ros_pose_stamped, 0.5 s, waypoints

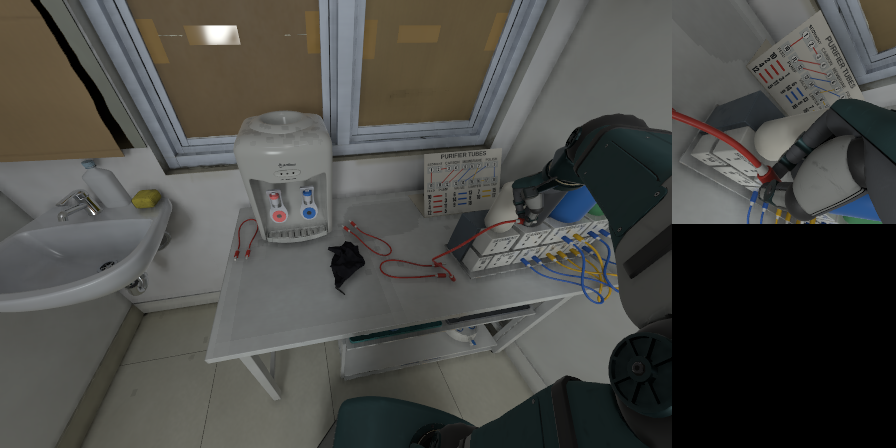R 506 -165 1057, -7 -34 -94, 98 14 -12, 1, tips 17 35 124, 16 58 126, 7 45 62. Base. Camera 22 190 1397, 73 15 -66, 20 -98 0
pose: {position: {x: 0.5061, y: -0.1650, z: 1.0572}, orientation: {x: 0.637, y: 0.750, z: -0.156, w: 0.086}}
gripper: {position: 0.0011}
thumb: {thumb_x: 0.0170, thumb_y: 0.0354, thumb_z: 0.1241}
index: {index_x: 0.0158, index_y: 0.0581, index_z: 0.1261}
middle: {middle_x: 0.0065, middle_y: 0.0449, middle_z: 0.0622}
base: {forward: 0.0000, left: 0.0000, turn_left: 0.000}

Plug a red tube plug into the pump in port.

pose: {position: {x: 0.5105, y: -0.1382, z: 1.1747}, orientation: {x: 0.631, y: 0.757, z: -0.147, w: 0.080}}
gripper: {position: 0.0000}
thumb: {thumb_x: 0.0196, thumb_y: 0.0650, thumb_z: 0.1103}
index: {index_x: 0.0221, index_y: 0.0263, index_z: 0.1094}
middle: {middle_x: 0.0065, middle_y: 0.0450, middle_z: 0.0622}
